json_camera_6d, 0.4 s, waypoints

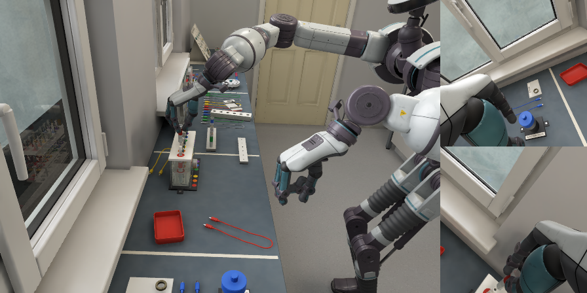R -138 -70 1208, -14 85 51, -98 -3 -21, 2, tips 21 44 153, 34 66 155, 9 68 154. L 169 115 786, -4 88 47, 96 -9 26, 15, tips 22 -34 153, 23 -83 155, 9 -54 93. Base. Camera 777, 4 -88 -48
{"right": {"position": [-0.138, -0.070, 1.208], "rotation": [0.163, 0.525, -0.835, -0.977, -0.034, -0.212], "gripper": 0.002, "thumb": [0.021, 0.044, 0.153], "index": [0.034, 0.066, 0.155], "middle": [0.009, 0.068, 0.154]}, "left": {"position": [0.169, 0.115, 0.786], "rotation": [-0.276, -0.464, 0.842, 0.960, -0.094, 0.263], "gripper": 0.015, "thumb": [0.022, -0.034, 0.153], "index": [0.023, -0.083, 0.155], "middle": [0.009, -0.054, 0.093]}, "base": [0.000, 0.000, 0.000]}

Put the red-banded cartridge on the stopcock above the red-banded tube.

{"right": {"position": [-0.139, -0.059, 1.214], "rotation": [0.164, 0.519, -0.839, -0.978, -0.024, -0.206], "gripper": 0.000, "thumb": [0.023, 0.057, 0.149], "index": [0.032, 0.059, 0.153], "middle": [0.009, 0.063, 0.152]}, "left": {"position": [0.169, 0.115, 0.787], "rotation": [-0.276, -0.464, 0.842, 0.960, -0.094, 0.263], "gripper": 0.014, "thumb": [0.021, -0.033, 0.153], "index": [0.023, -0.083, 0.155], "middle": [0.009, -0.054, 0.093]}, "base": [0.000, 0.000, 0.000]}
